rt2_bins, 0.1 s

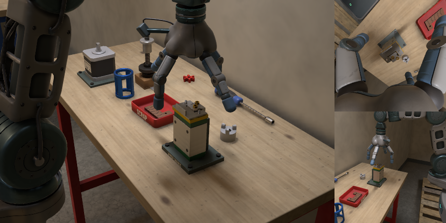R 589 23 996, 0 0 -100, 99 12 0, 145, tips 0 -82 158, 124 0 138, 0 82 158, -123 0 138. Camera 147 -634 1396, 44 75 -50, 86 -51 -1

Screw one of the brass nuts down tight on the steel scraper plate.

0 129 128 128 128 128 151 55 128 131 128 128 128 128 128 125 128 128 128 128
